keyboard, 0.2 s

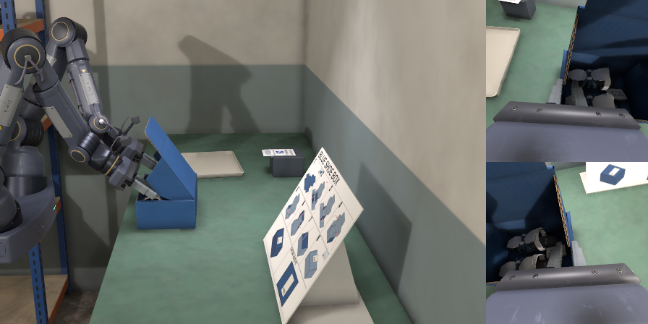R -252 610 1604, 79 61 4, 2 4 -100, 18. L -263 608 1812, 80 60 4, 8 -4 -100, 18. Base. Camera 1517, 0 31 95, 100 0 0

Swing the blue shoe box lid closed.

R> a19 r23 s1 j2 L> a19 r22 j2
